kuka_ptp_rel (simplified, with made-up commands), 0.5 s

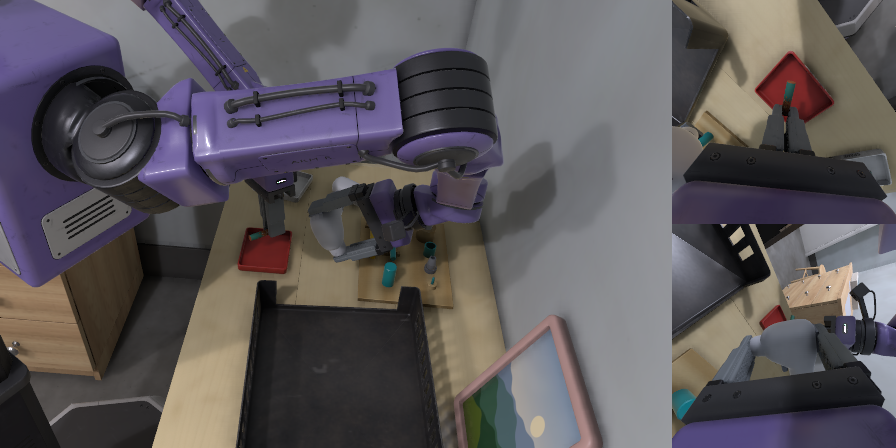R joints 127 56 7 98 19 -85 -15, 363 -286 888, -37 77 -52, -9 53 84, 82. L joints 106 -16 53 83 -45 -49 71, 365 -168 829, -7 -19 -98, 37 90 -20, 9. Torso joints 755. Base. Camera -225 -663 1517, 64 40 -66, 58 -81 7

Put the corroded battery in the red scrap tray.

R: PTP_REL {A1 -0.33, A2 -0.08, A3 0.18, A4 -0.13, A5 0.02, A6 0.09, A7 -0.10}
R: GRIP(71.7)
L: PTP_REL {A1 -4.15, A2 -0.05, A3 -0.86, A4 -1.79, A5 -3.85, A6 0.50, A7 0.64}
L: GRIP(0.5)
SET_torso({t1 1.0})
